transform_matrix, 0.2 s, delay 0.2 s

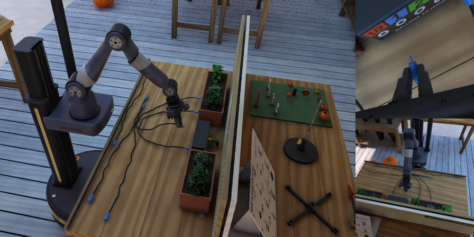R 573 20 60, 25 -6 -97, -22 -97 0, 12. Base. Camera 781 -1210 1222, -13 73 -67, 98 20 3
matrix: 0.943 -0.223 0.246 0.573 -0.215 -0.975 -0.060 0.020 0.254 0.003 -0.967 0.060; gripper: 0.012
base: 0.000 0.000 0.000

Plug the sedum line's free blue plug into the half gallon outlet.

matrix: 0.967 0.000 0.255 0.608 -0.001 -1.000 0.001 0.051 0.255 -0.002 -0.967 0.043; gripper: 0.000
